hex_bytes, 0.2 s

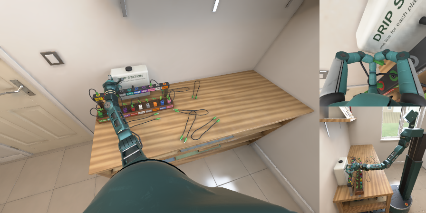R -340 485 629, -24 32 91, 7 95 -32, 7, tips 0 -8 133, 12 7 139, -12 7 139. Base. Camera 709, 0 77 64, 100 0 0

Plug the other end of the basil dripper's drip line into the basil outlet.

7FF88D81E800800800FFF800800800800800800800800800800800800
